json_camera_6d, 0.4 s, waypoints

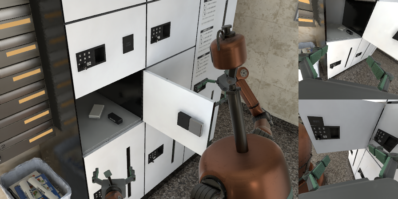R 324 -17 1701, -83 52 -21, -56 -70 45, 138. L -158 315 1329, -10 -29 95, 99 -2 10, 138. Camera 1896, 2 -84 -54
{"right": {"position": [0.324, -0.017, 1.701], "rotation": [-0.082, -0.488, -0.869, -0.557, -0.701, 0.446], "gripper": 0.138}, "left": {"position": [-0.158, 0.315, 1.329], "rotation": [0.013, -0.958, -0.286, 0.995, -0.017, 0.102], "gripper": 0.138}}

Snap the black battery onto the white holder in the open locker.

{"right": {"position": [0.325, 0.008, 1.713], "rotation": [-0.072, -0.485, -0.871, -0.561, -0.703, 0.438], "gripper": 0.138}, "left": {"position": [-0.157, 0.339, 1.343], "rotation": [0.019, -0.957, -0.291, 0.994, -0.012, 0.105], "gripper": 0.138}}
